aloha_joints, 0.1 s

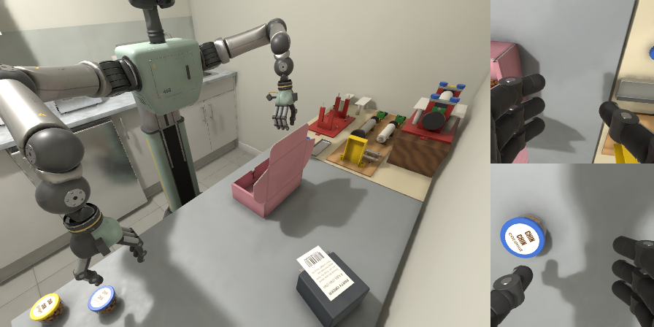R joints 116 55 -132 71 -72 20 15, 581 -520 117, 5 0 -100, 1 100 0, 72, tips 0 -46 145, 23 44 146, 0 44 146, -23 45 146. L joints 116 53 -111 113 -73 6 59, 540 256 174, 21 -8 -97, 3 100 -8, 49, tips 0 34 145, 23 -33 146, 0 -33 147, -23 -33 146. Torso joints 739. Base. Camera 1010 -503 613, -56 58 -59, 74 68 -4
[2.033, 0.925, -1.942, 1.980, -1.279, 0.105, 1.025, 0.39, 0.000, 0.034, 0.145, 0.023, -0.033, 0.146, 0.000, -0.033, 0.147, -0.023, -0.033, 0.146, 2.023, 0.954, -2.306, 1.241, -1.254, 0.345, 0.270, 0.57, 0.000, -0.046, 0.145, 0.023, 0.044, 0.146, 0.000, 0.044, 0.146, -0.023, 0.045, 0.146, 0.739, 0.000, 0.000, 0.000]

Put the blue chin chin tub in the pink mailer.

[2.033, 0.925, -1.942, 1.979, -1.279, 0.105, 1.024, 0.39, 0.000, 0.034, 0.145, 0.023, -0.032, 0.146, 0.000, -0.033, 0.147, -0.023, -0.033, 0.146, 2.000, 0.946, -2.349, 1.075, -1.268, 0.409, 0.116, 0.58, 0.000, -0.046, 0.145, 0.023, 0.045, 0.146, 0.000, 0.045, 0.146, -0.023, 0.045, 0.146, 0.739, 0.000, 0.000, 0.000]
